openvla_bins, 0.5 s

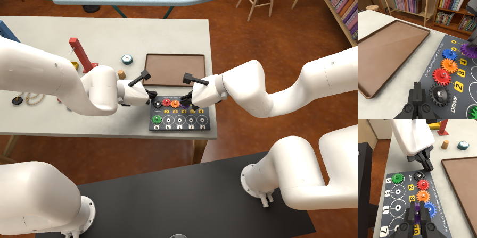R 31 -72 729, -72 24 66, 15 -87 48, 9. L -115 -99 794, 66 -3 75, 51 75 -42, 0. Camera 689, 0 -49 -87

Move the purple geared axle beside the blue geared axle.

147 121 146 128 126 126 0 128 128 128 128 128 128 0
